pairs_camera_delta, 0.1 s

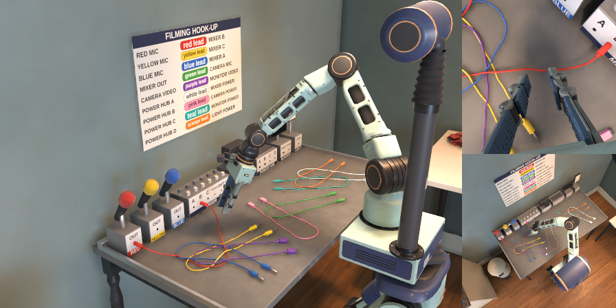R -23 180 1642, -37 86 34, -37 -48 80, 32. Base. Camera 899, -3 -92 -39

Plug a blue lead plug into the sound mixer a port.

position x=+18 y=+12 z=-30 rotation rx=+1.6 ry=-14.9 rz=-7.3
